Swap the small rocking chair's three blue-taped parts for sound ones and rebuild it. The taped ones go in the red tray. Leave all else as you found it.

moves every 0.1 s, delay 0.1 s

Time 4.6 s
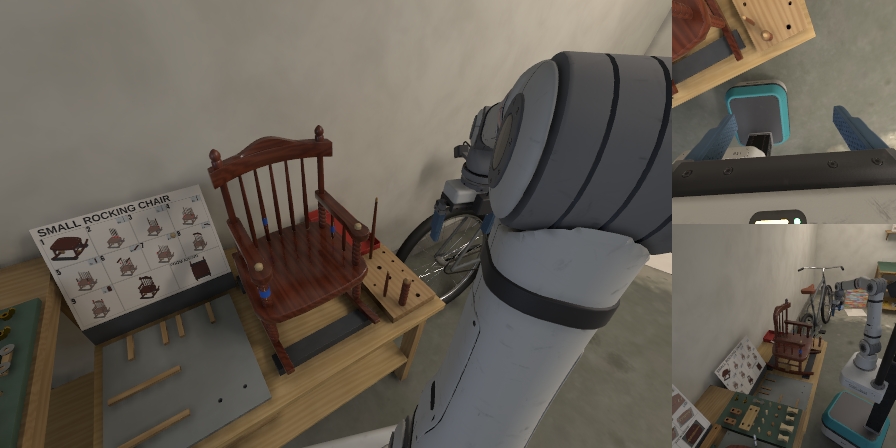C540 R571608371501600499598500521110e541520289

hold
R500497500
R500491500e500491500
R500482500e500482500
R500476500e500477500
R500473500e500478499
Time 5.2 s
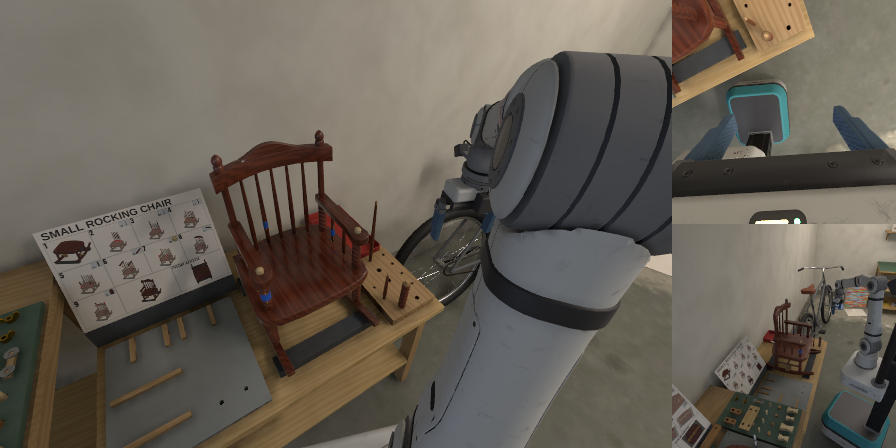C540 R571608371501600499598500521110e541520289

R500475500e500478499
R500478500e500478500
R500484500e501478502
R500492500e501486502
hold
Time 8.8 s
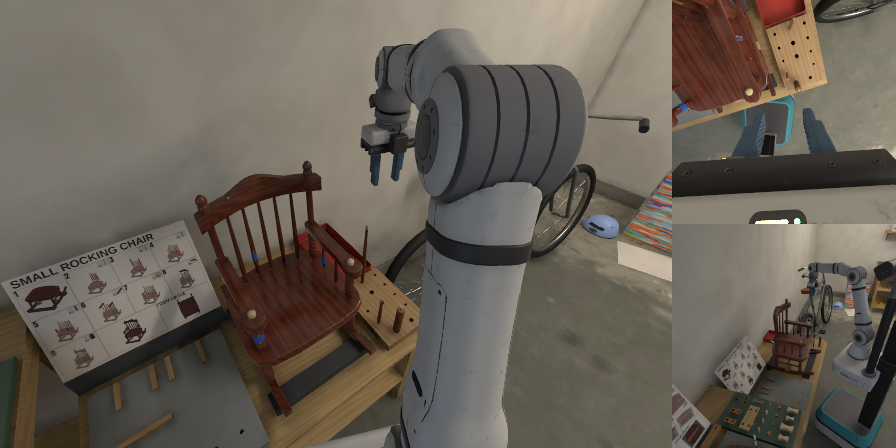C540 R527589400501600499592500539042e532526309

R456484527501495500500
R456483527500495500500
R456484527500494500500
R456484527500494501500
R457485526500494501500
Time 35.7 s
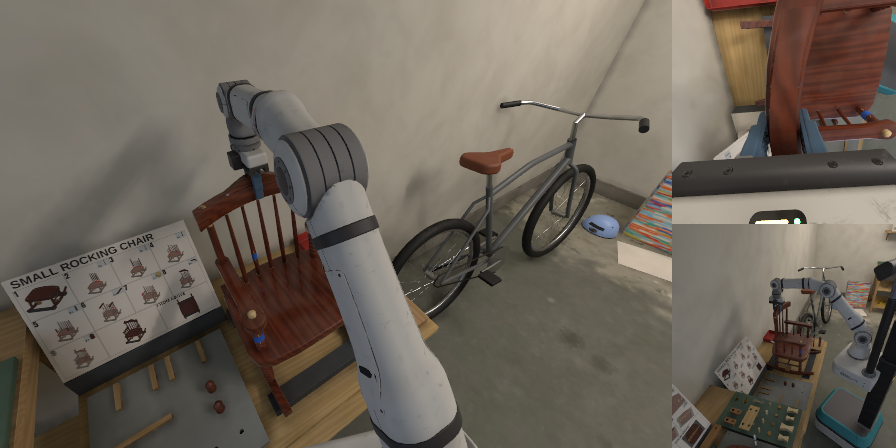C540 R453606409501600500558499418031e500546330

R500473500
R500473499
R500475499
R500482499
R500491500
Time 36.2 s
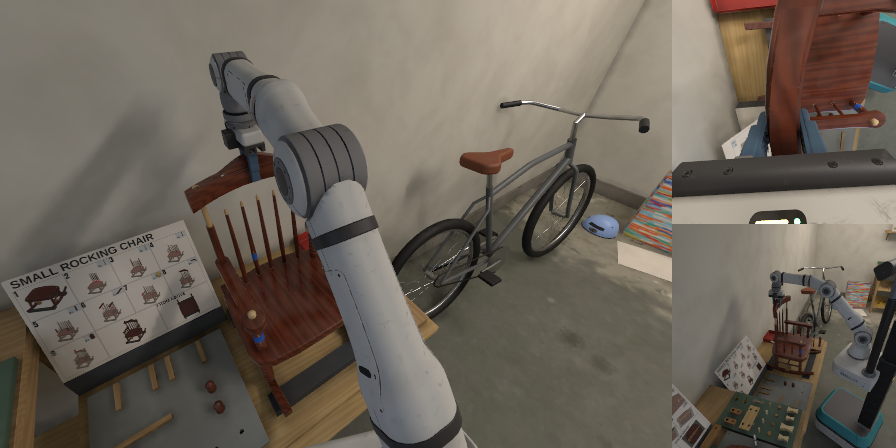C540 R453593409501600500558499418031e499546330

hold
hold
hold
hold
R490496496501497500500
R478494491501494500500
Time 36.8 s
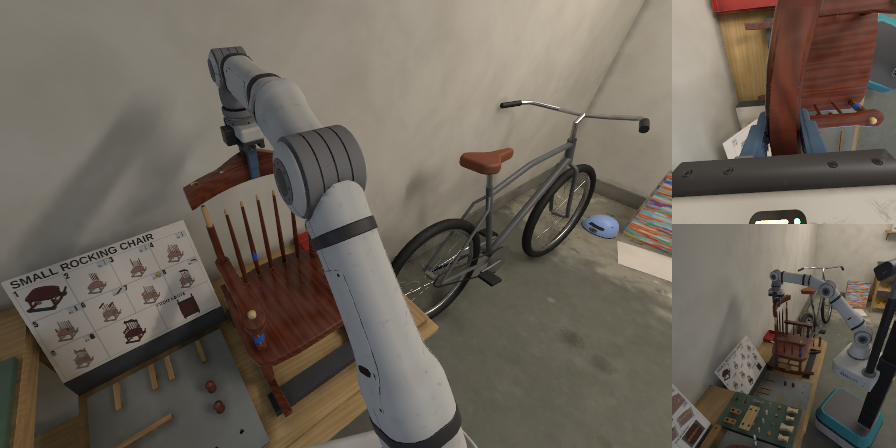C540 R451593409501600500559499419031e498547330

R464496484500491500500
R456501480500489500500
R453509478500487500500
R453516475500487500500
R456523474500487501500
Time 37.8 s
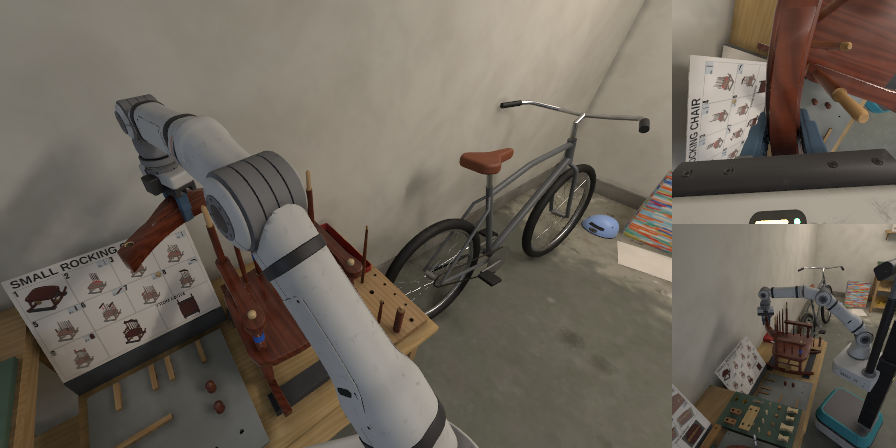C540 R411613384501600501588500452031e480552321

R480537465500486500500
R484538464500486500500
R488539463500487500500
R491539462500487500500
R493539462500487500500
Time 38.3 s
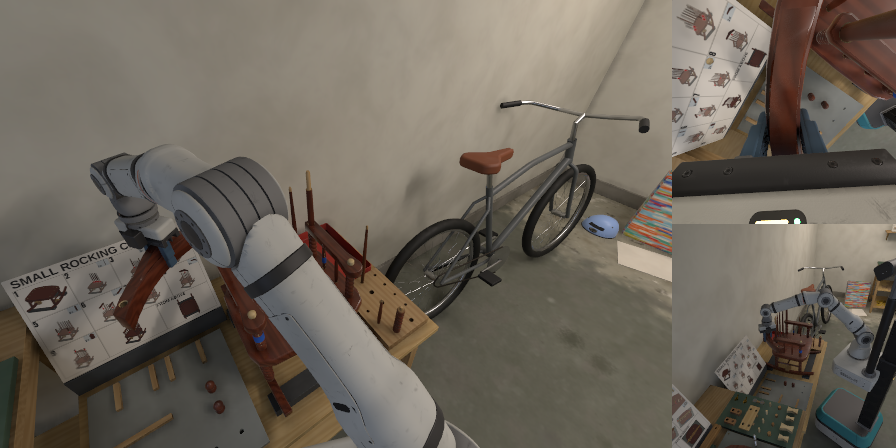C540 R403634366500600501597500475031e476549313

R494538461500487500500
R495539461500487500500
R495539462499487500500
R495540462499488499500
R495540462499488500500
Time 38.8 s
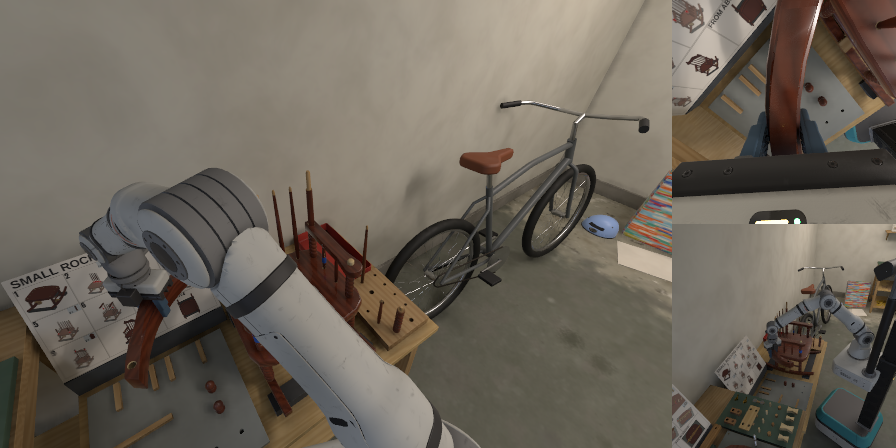C540 R400655346500600501600500499031e470550306

R495540462500488500500
R496539462500488500500
R495540462499487500500
R495540462499486500500
R496540462500485500500
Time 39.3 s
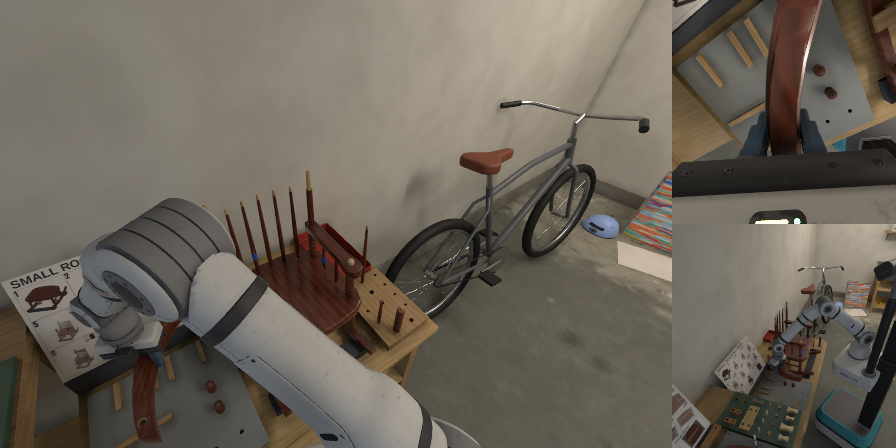C540 R398677326500600500598500522031e462556300

R496539462500485500500
R496540462500485500500
R496540463500484500500
R498542464500484500500
R499542467500485500500
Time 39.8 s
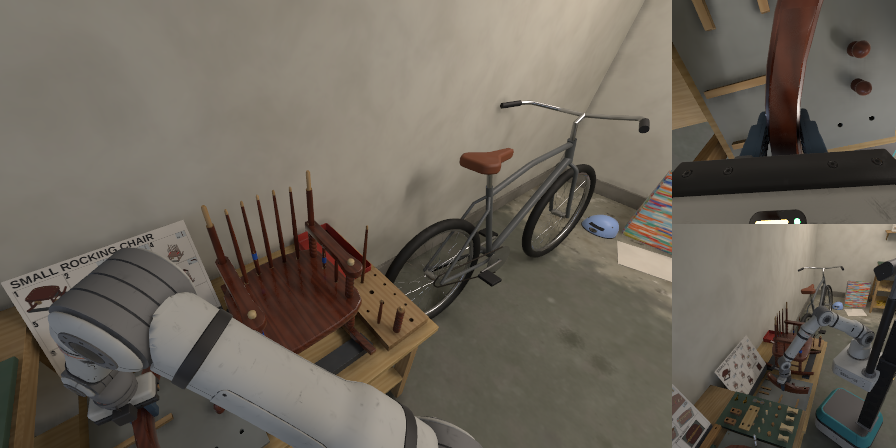C540 R396699307500600500587500549031e451567292

R500541477500489499500
R500537486500494499500
R501528494500497500500
R501519498
R501513500
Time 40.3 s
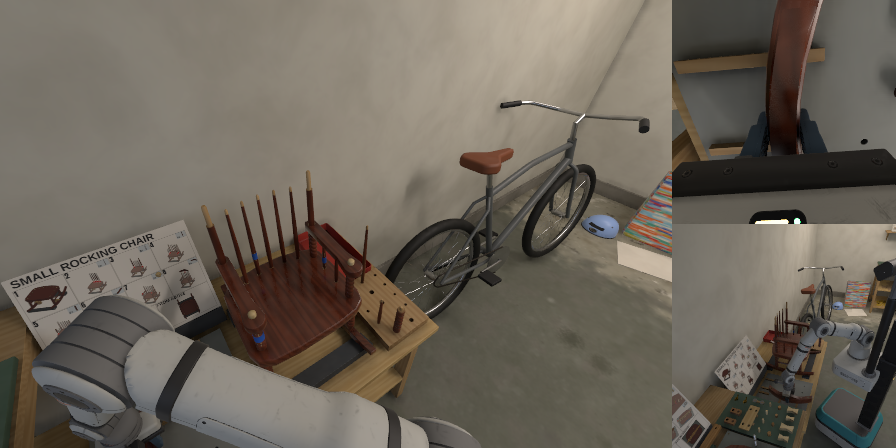C540 R396716300501600501581499559031e444579289

R500510501500501500520
R500506501
R500501500
hold
hold
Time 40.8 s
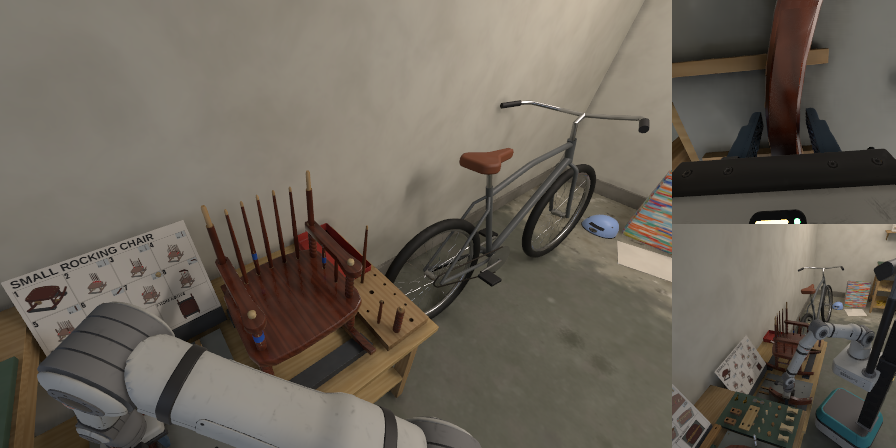C540 R396719300501600500581499558051e443582290

hold
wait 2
R500488500
R500476500
R500466500
R501463500500500500476
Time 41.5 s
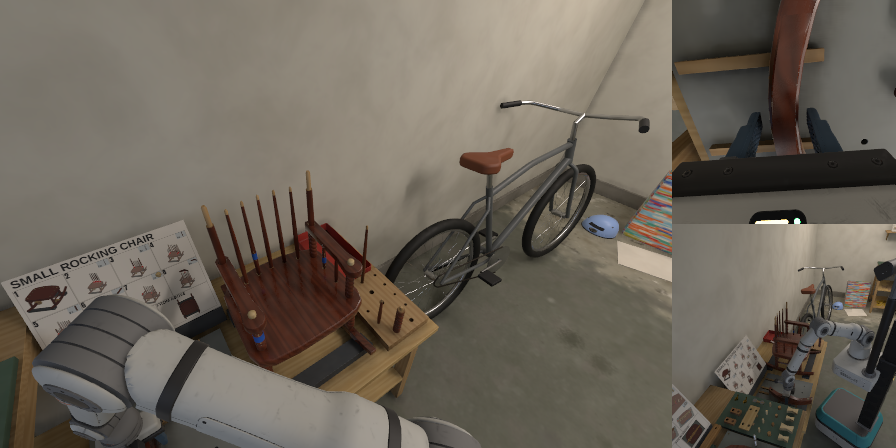C540 R396711300501600501581499558051e446575289

R502459504498504501500
R505458508495510502500
R507462514491517505500
R509467518489522507500
R511471522488524507500
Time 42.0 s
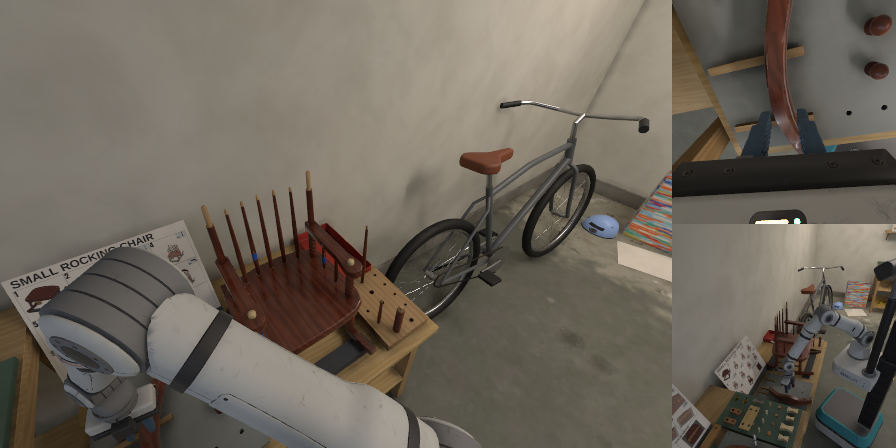C540 R398691305493599490592510539027e457559294

R511472524488525508500
R511473525489525509500
R512472527490525509500
R513471529490524510500
R514470531490524511500
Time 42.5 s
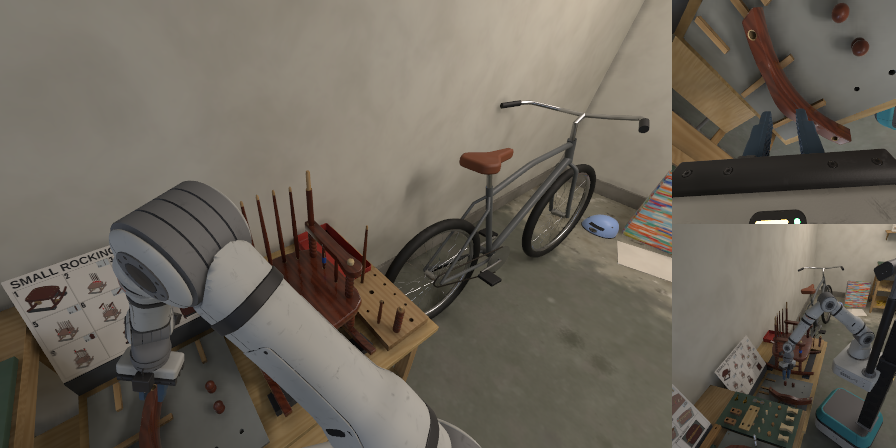C540 R404676318470593479595529492027e472548304

R515470531490525511500
R516469531490525511500
R516470531490525511500
R516471531490524511500
R516472531491524510500
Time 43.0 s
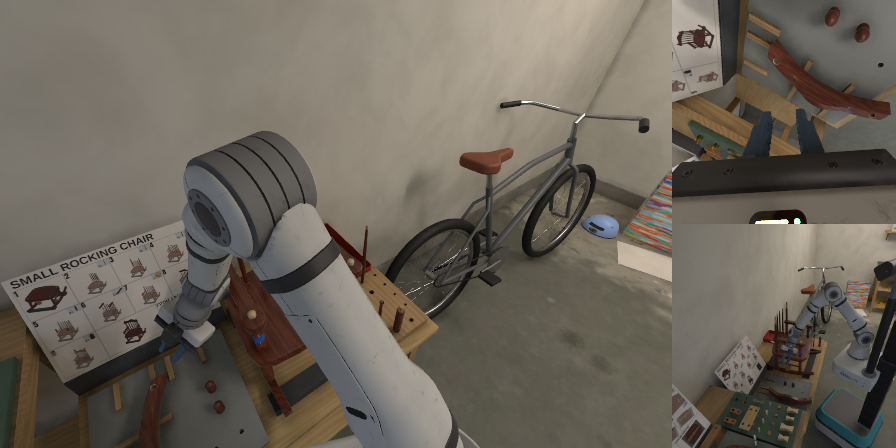C540 R412661334443580482574541447027e488539309

R516472531491524511500
R518473532491524512500
R519474533490524512500
R521474534491524513500
R523476534492524513500
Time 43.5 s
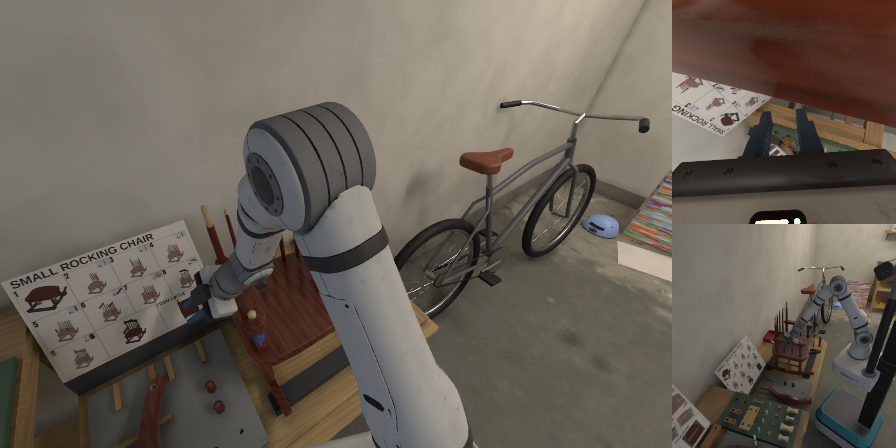C540 R421646351423564499535540415027e501533311

R526477536493524514500
R527478537493524514500
R528480538494524514500
R529482538494524515500
R528484539493524515500
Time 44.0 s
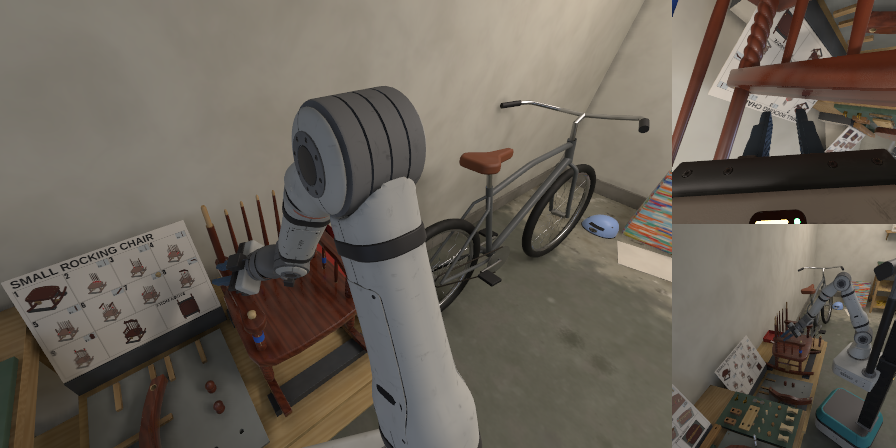C540 R435635371415544527486531406027e510531312

R527485539493523515500
R526487539492523515500
R524489539492522516500
R516492540492520515500
R507497540493517513500
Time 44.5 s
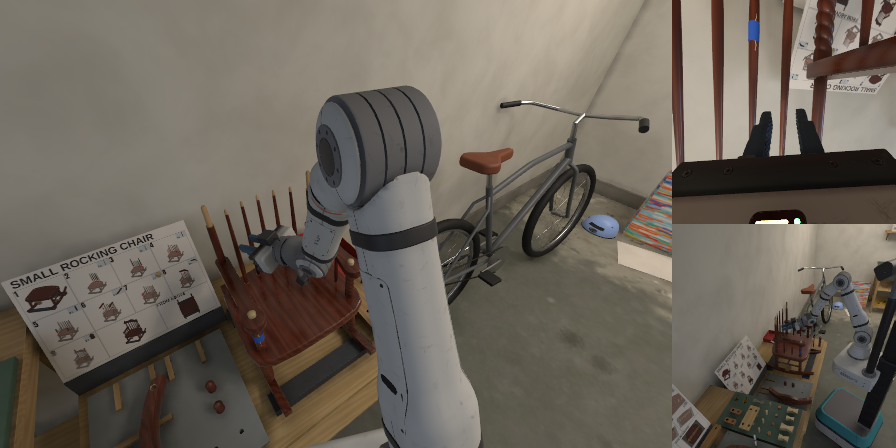C540 R447629392421528555445508417027e513532317

R495501532496511508500
R486505522
R484505514500501501500
R487504509
R494502505
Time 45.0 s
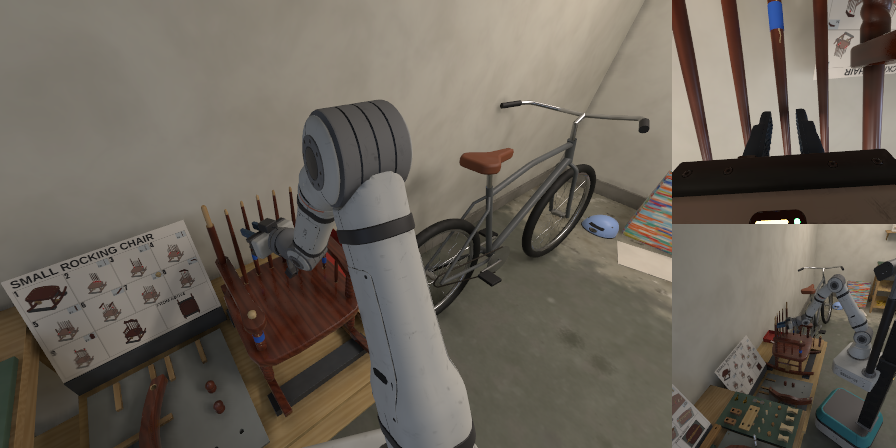C540 R442631403425524561437500422027e509537323

hold
hold
hold
R499500500500500500474
hold
R499500499
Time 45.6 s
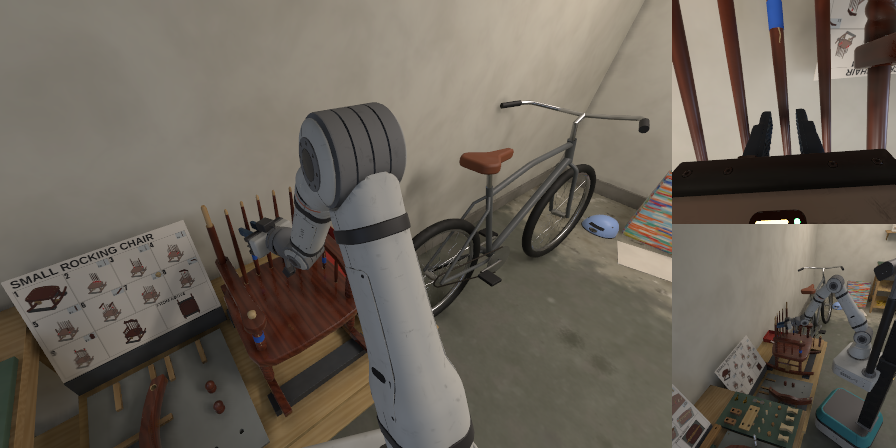C540 R442631404425524561437500422020e508538324

hold
hold
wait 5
R500498500
R500492500
R500484500
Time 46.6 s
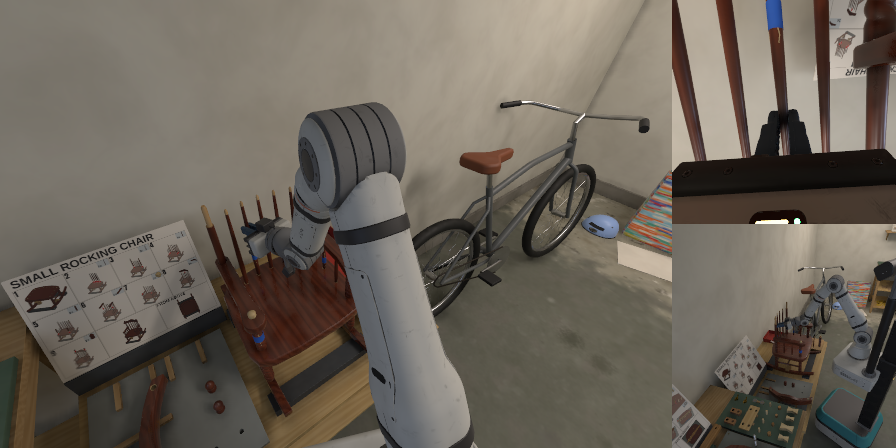C540 R441630403425524561437500422010e508537323

R500478500
R500475500501499499500
R498467502505496498500
R496458504510491496500
R495454506515486493500
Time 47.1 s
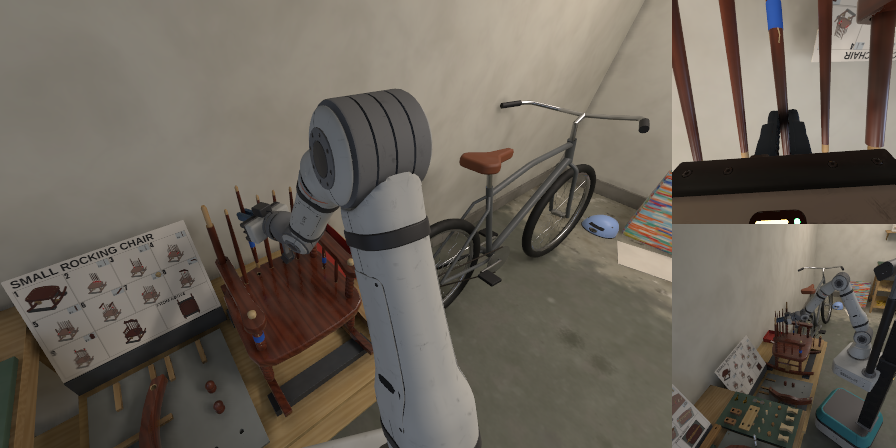C540 R441614404422522558442507419010e513531315

R497456508518483491500
R503461512519482490500
R510466516518482488500
R520471522516484486500
R529478527514485483500
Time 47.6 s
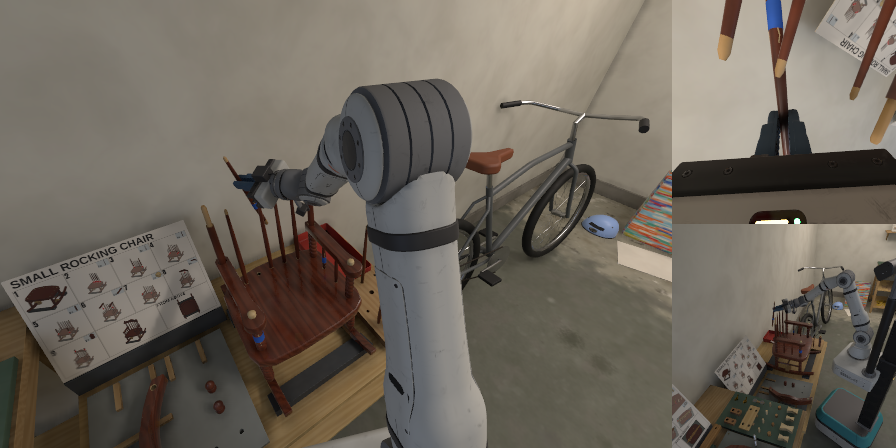C540 R444595411411524539473543414010e520530314

R537487531512487482500
R542496534510489480500
R543505535508490479500
R543513535508490478500
R540524535508488478500
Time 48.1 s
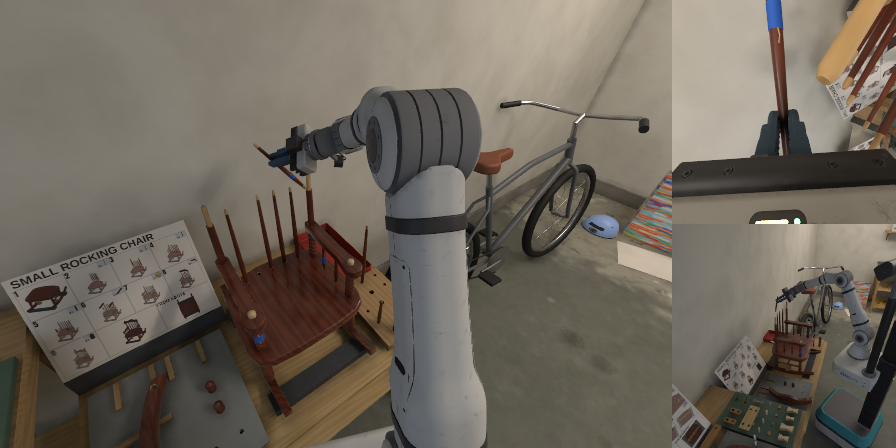C540 R465594428418549528510561421010e526535325

R537532533508487478500
R532540530508486479500
R528544526508486481500
R525549523508487482500
R522551521508487483500
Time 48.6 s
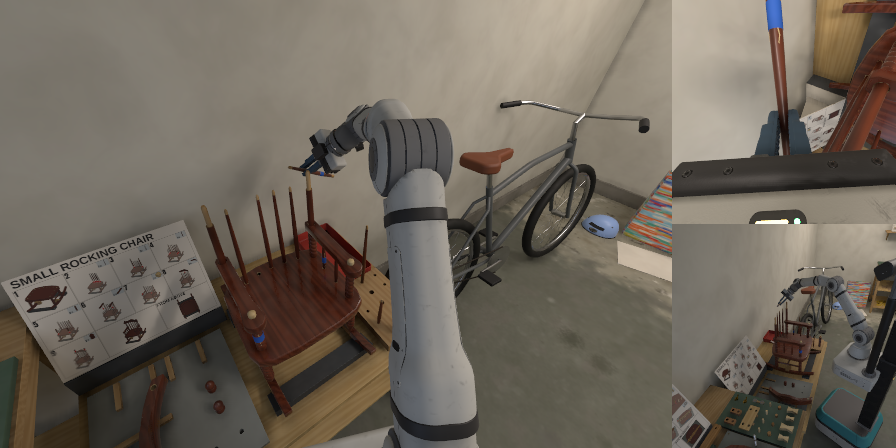C540 R482615444434573518550560438010e528550343

R520553518508488484500
R518554515508488484500
R517555513508489485500
R516555511508489485500
R515556509508488485500
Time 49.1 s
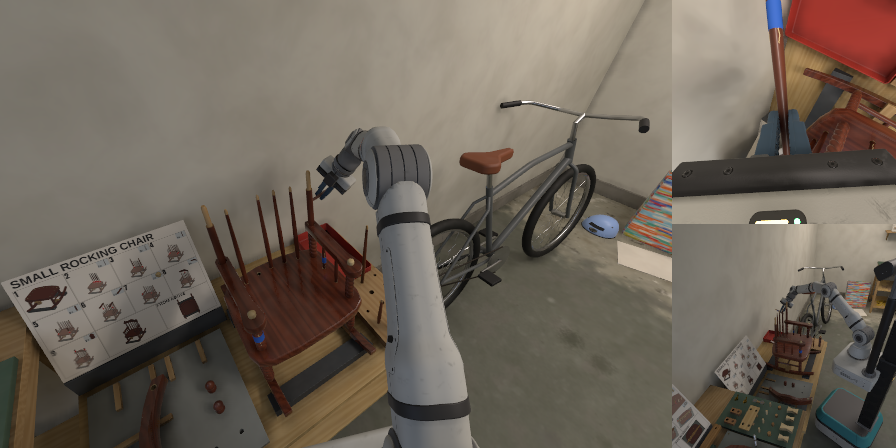C540 R491644452453586517577550460010e527564354

R514556507508487484500
R514557505508486484500
R513557503507485484500
R513556502507484483500
R512556501507483483500
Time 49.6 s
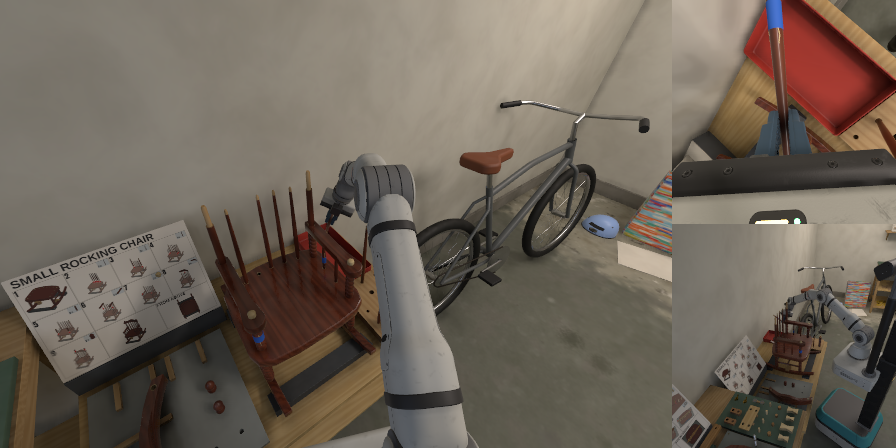C540 R498674455473594520595529489010e524577361

R510556499507482483500
R509557498506481483500
R507555497505482485500
R505551497504485488500
R502540498503491493500
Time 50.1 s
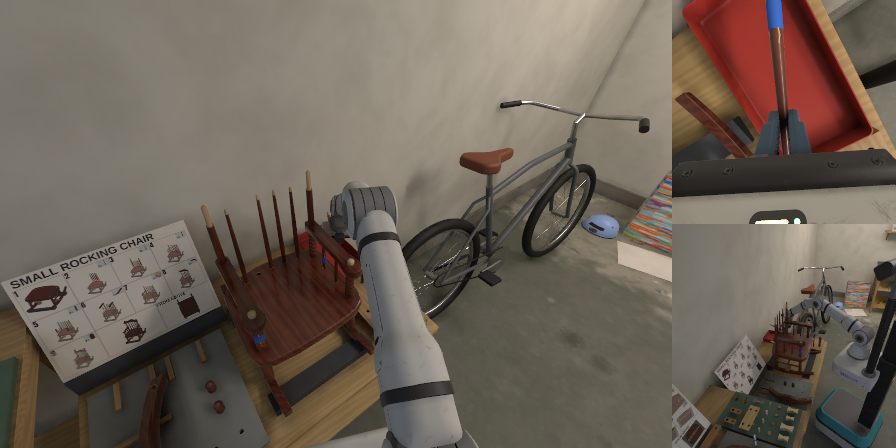C540 R503702454492597524598502522010e520592365

R501529499
R501515499501499500500
hold
R500499500500500500500
hold
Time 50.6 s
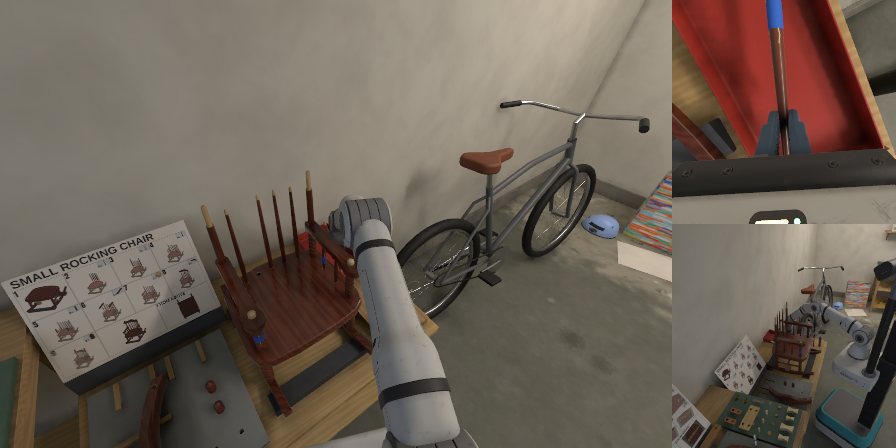C540 R503710454494597525597500525010e519597367

hold
R500510501
R500521501
R501529501
R501527501
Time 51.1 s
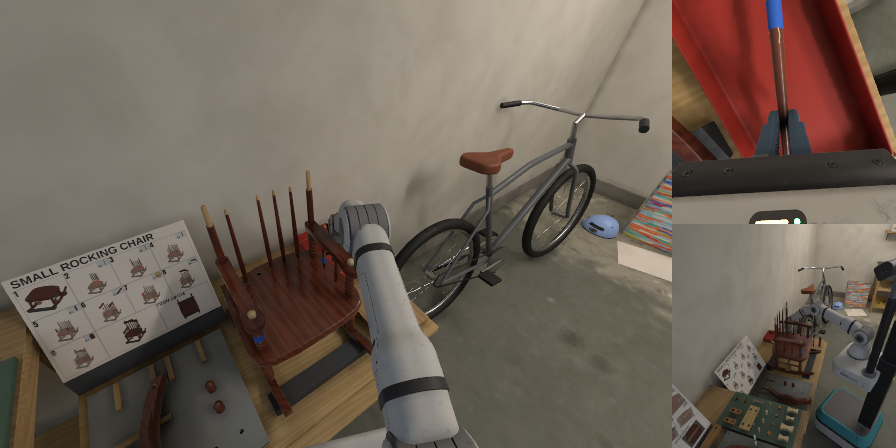C540 R503718454494597524597500525010e519604368

R500520500
R500514500500500500515
R500507500
hold
hold
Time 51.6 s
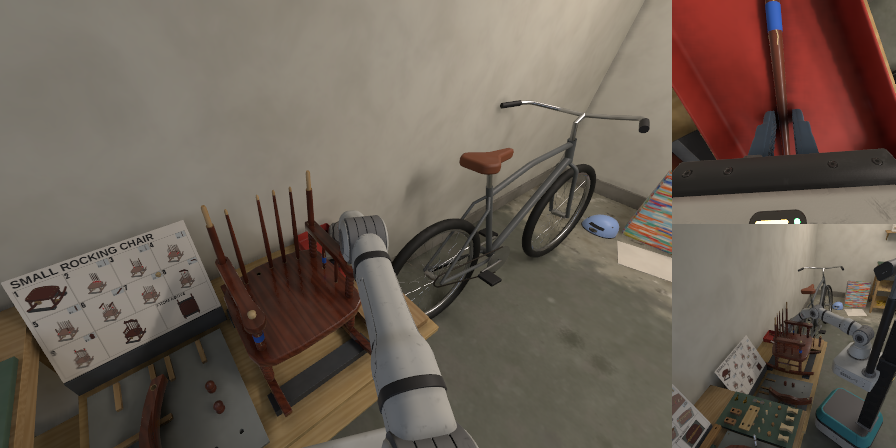C540 R503725454494597524597500525025e519610369

hold
hold
R500488499
R500476499
R500466500
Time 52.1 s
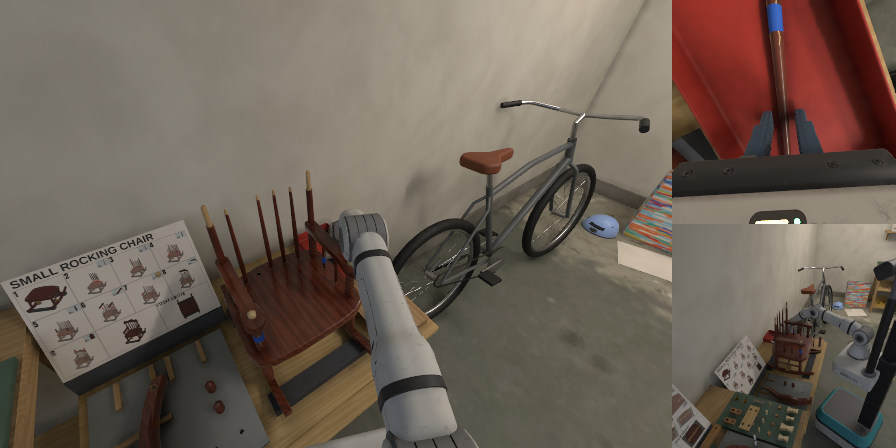C540 R503720454494597525597500525025e519605368

R501462499
R504455497498501500500
R508450494497502499500
R512448490496502499500
R514448486495503499500
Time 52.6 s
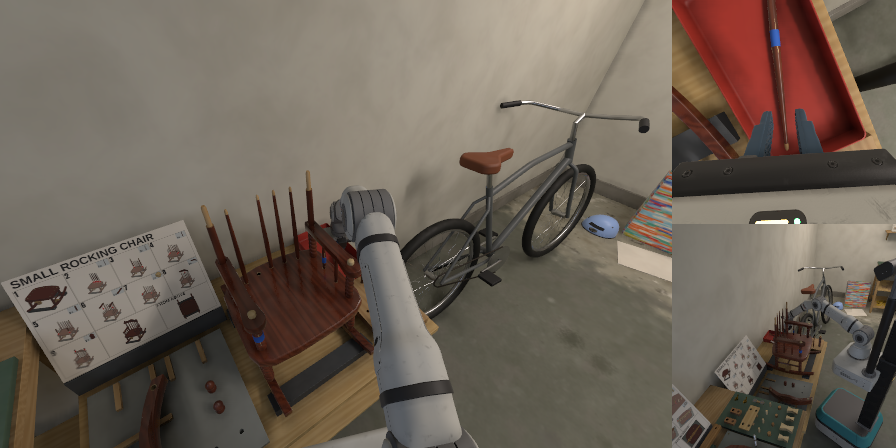C540 R506697452495597522597500523025e521586364

R516448485494503499500
R516448485494503499500
R517449484495503499500
R518449483495503499500
R518449483495503499500
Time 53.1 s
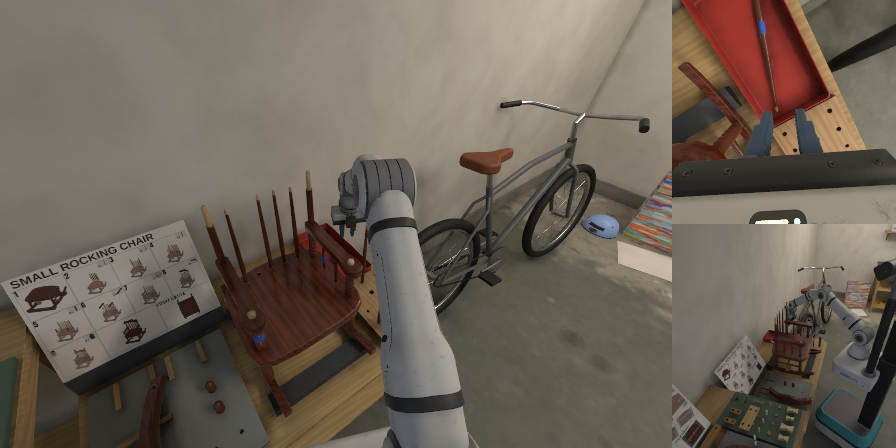C540 R515670444498599513598500517025e525567355

R517450483494503499500
R518451480494503499500
R519453478494503499500
R520459474494503499500
R519471473493504499500
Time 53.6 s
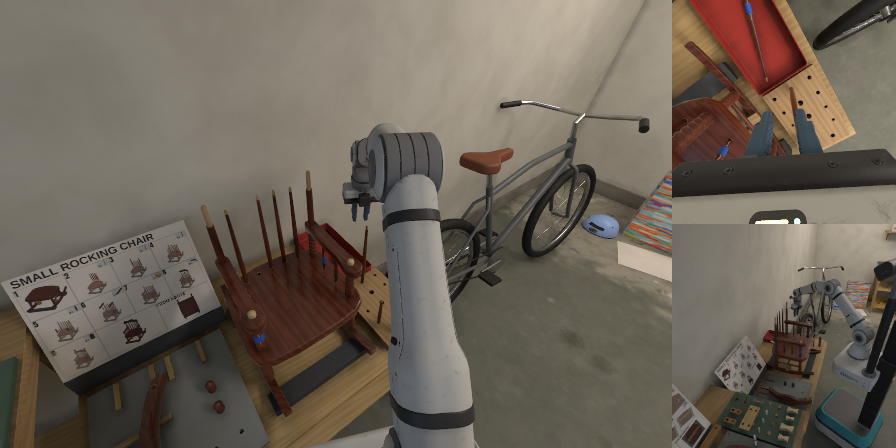C540 R524645433500600504599499512025e530552345

R513493482
R505512493
R500515499499500500500
hold
hold
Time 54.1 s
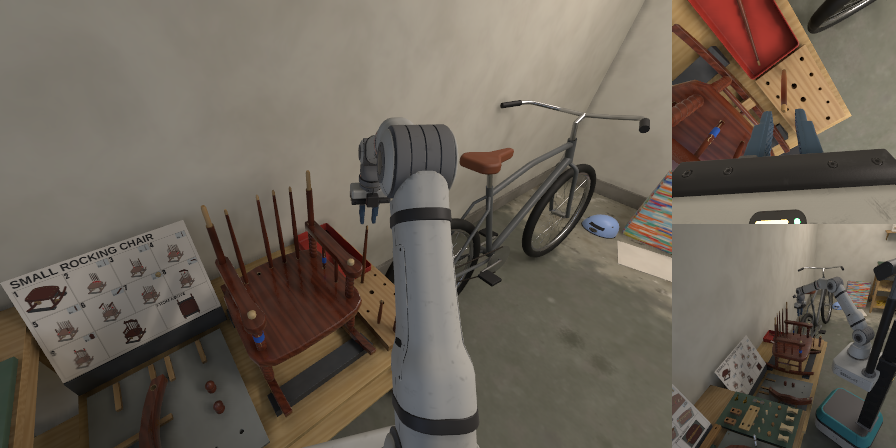C540 R528646428501600500600499510025e532550343

hold
R500508501
R500516501
R500521501
R500521500
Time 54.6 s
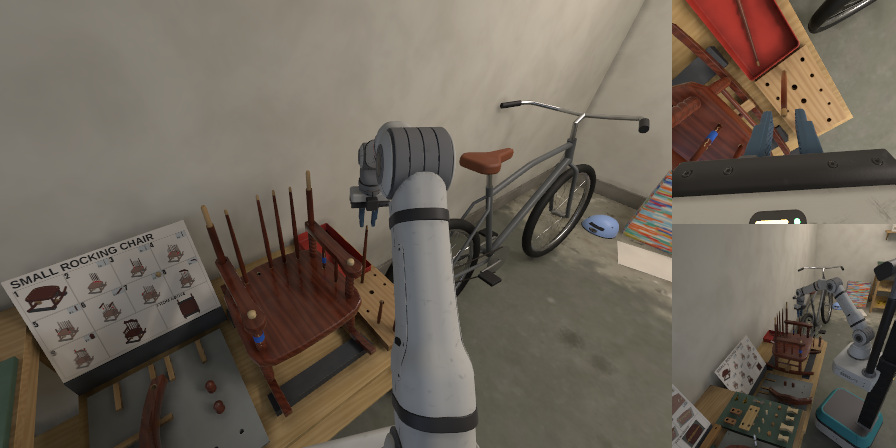C540 R528652428501600499600499510025e531553345

R500518500
R500514500
R500507500
hold
hold
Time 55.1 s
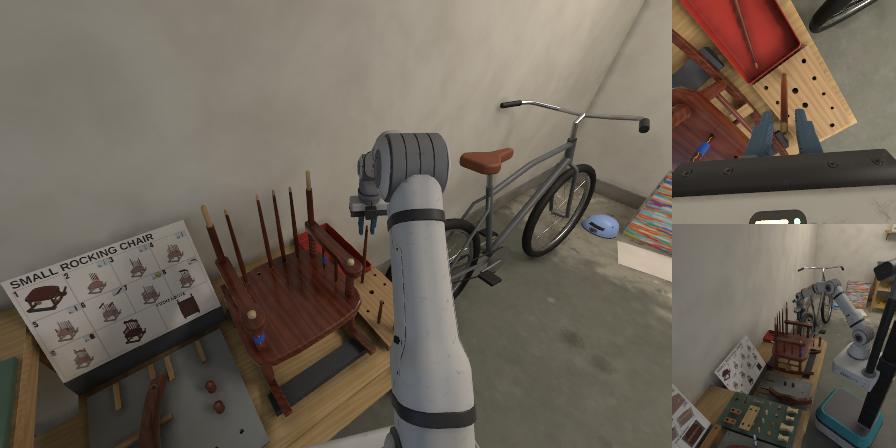C540 R528658429501600500600499510025e531555347

R500500500500500500475
R500500500
hold
hold
hold
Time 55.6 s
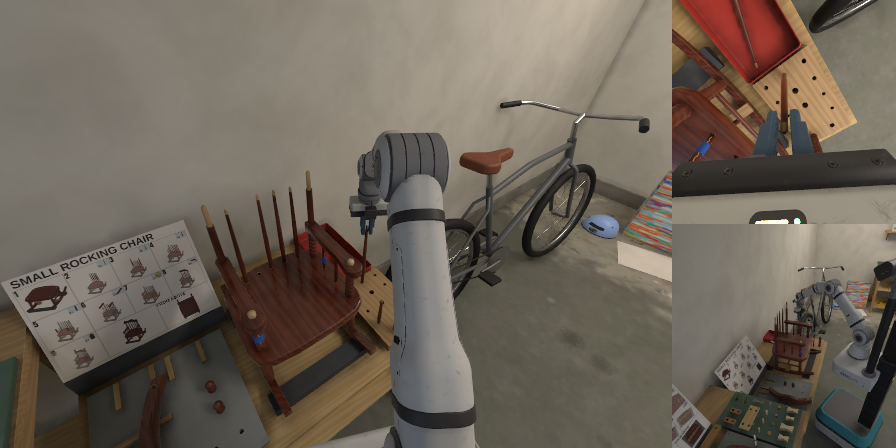C540 R528658429501600500600499510008e531555347

hold
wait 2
R500492500
R500484500
R500478500
R500476500
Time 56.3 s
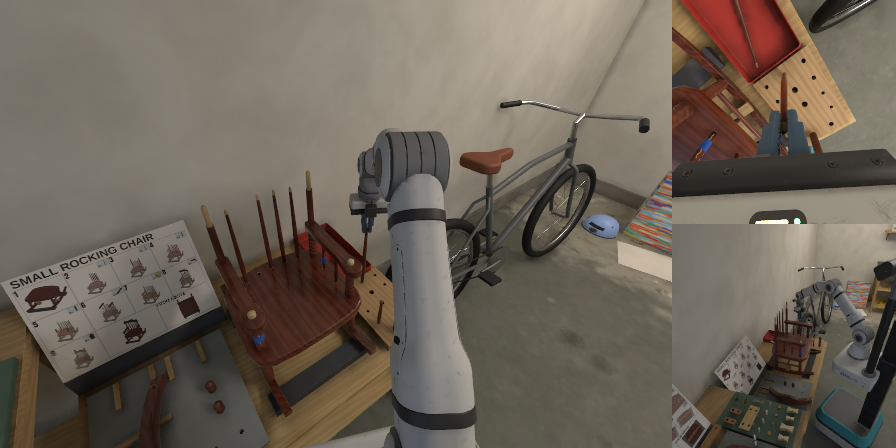C540 R528653429501600500600499510008e531553346

R497468499
R494458498
R489450495
R485447494
R482447493500500499500
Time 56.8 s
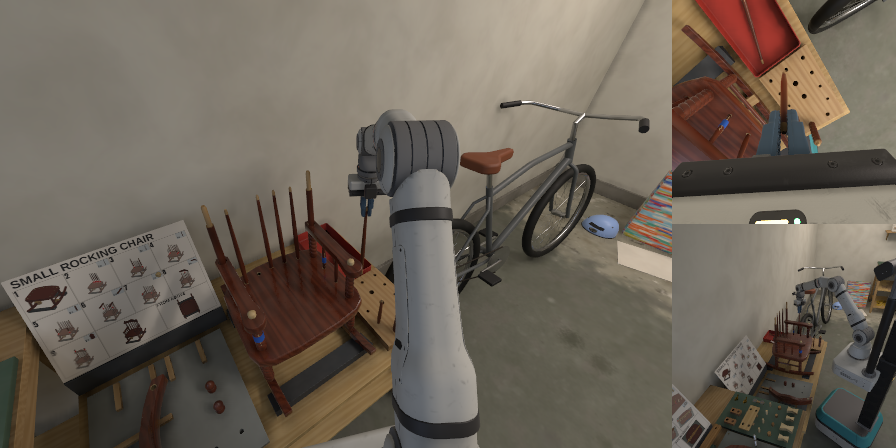C540 R524633427501600500600499509008e530545338

R482447493
R482447492
R482447492
R481448492
R479448492
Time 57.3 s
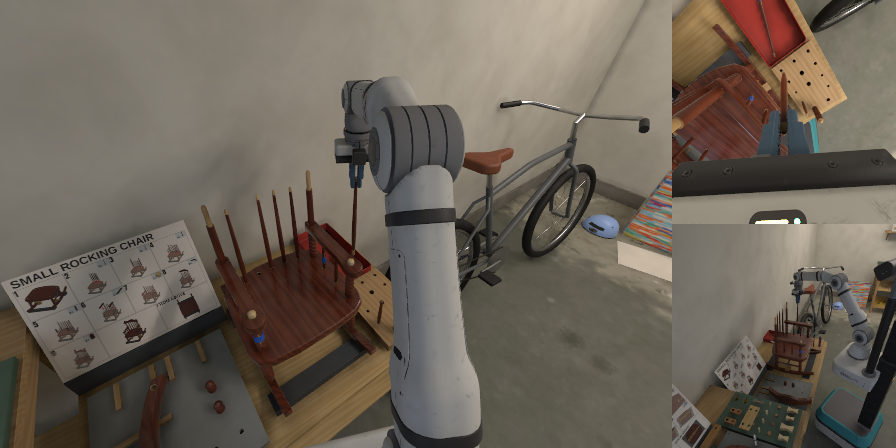C540 R515606423502600500600498509008e526539331

R478449491
R477450489501500499500
R474453487
R469456485
R462464483
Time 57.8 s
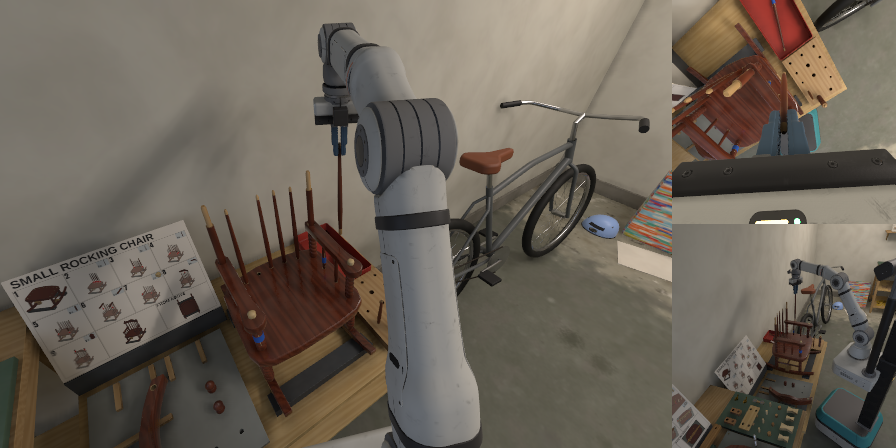C540 R503580417503600501600497509008e521537327

R457474480
R452488478499500501500
R450500476
R451512476498500501500
R452518477
